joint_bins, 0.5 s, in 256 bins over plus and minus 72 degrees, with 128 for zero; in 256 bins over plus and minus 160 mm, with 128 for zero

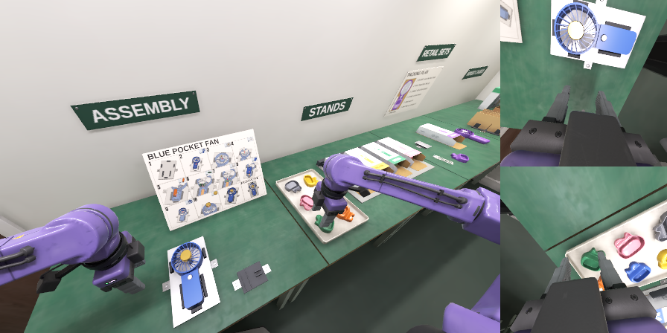R joints 125 74 56 122 -50 -103 -11, 420 -301 102, 0 0 -100, 100 -3 0, 53. L joints 164 69 25 144 -43 -93 13, 319 242 123, 0 0 -100, -96 -28 0, 50. Torso joints 671. Base. Camera 134 -13 596, 76 -12 -64, -15 -99 0

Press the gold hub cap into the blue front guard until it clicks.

done
